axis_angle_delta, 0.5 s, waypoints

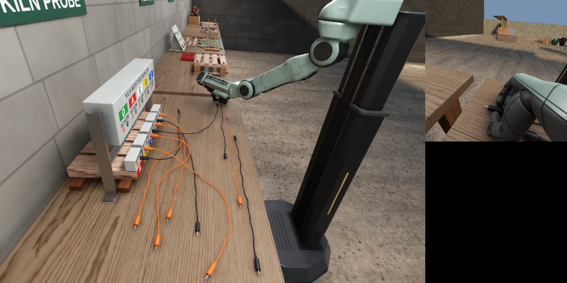R 442 -583 4, -1 -49 -87, -100 1 1, 9, tips 22 36 128, 23 77 131, 8 52 90, -13 49 80. Base. Camera 535 939 622, -3 -85 -53, -100 0 6

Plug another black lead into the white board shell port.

position: 0.0 -0.1 -0.8; rotation: 0.02 -0.99 -0.11 0.2; gripper: 0.1; thumb: 0.0 0.4 0.0; index: 0.1 -1.0 0.0; middle: 0.0 0.0 0.0; ring: 0.0 0.0 0.0
base: 0.0 0.0 0.0
